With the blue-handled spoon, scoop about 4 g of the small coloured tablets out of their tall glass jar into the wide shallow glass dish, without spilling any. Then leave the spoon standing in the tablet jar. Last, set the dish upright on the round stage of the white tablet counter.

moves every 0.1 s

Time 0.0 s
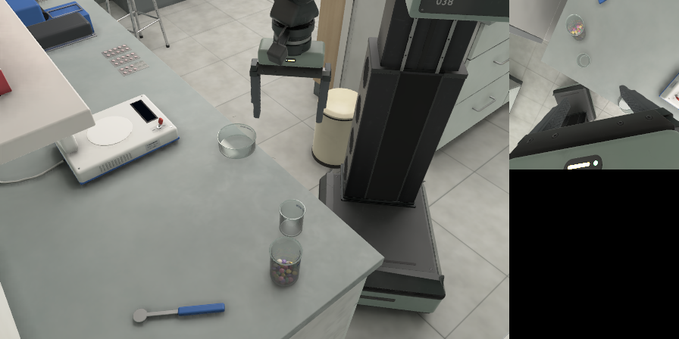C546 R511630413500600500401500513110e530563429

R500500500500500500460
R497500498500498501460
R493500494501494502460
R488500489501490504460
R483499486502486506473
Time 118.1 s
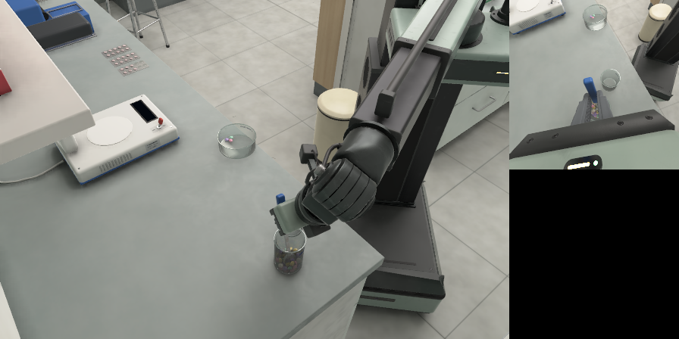C546 R508663374476586545588500547015e537605365

hold
R501501499499500499500
R501503499498500499500
R500502499498500499500
hold
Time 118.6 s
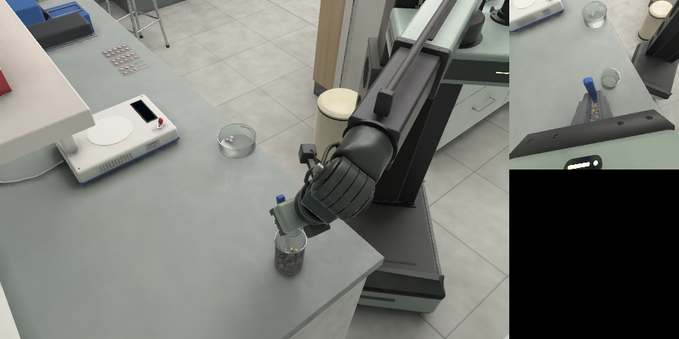C546 R509664374477587544588500547015e536605366

hold
R500500500
hold
hold
R500498500
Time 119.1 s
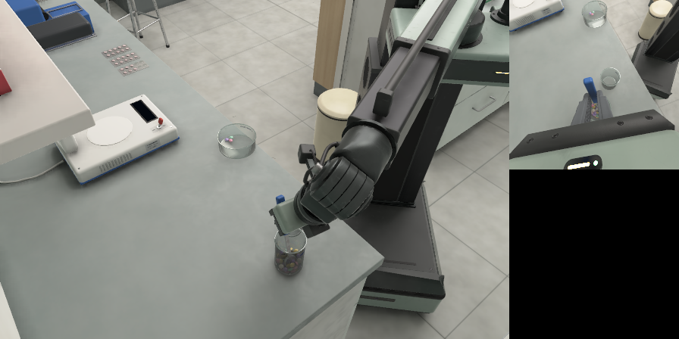C546 R509664374477587543588500547015e536605366

R500496500
hold
hold
hold
hold
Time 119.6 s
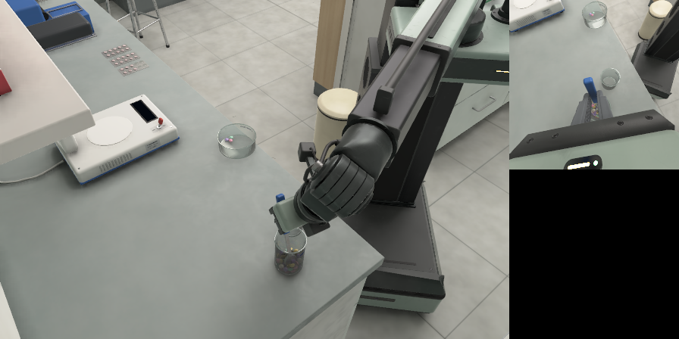C546 R509663374477587543588500547015e536604366

hold
R500502500498500499500
R501504500497500499500
R501503500497500499500
R501503500498500499500
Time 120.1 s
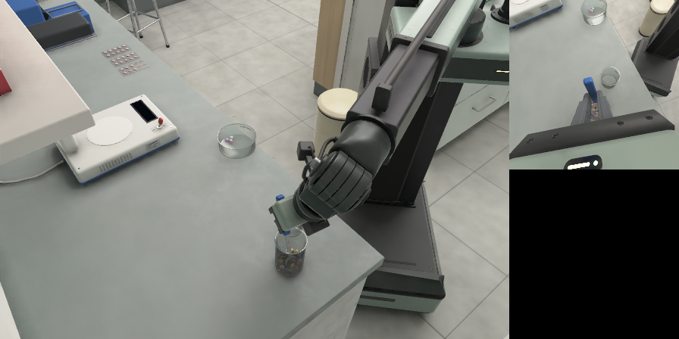C546 R509664374478589541588500547015e536604368

R500502500498500499500
hold
hold
hold
hold
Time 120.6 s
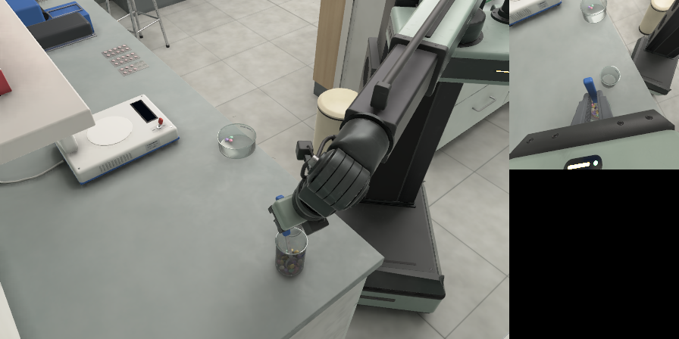C546 R509664374479590539588500547015e536604369

R500498500
R500497499
hold
hold
hold
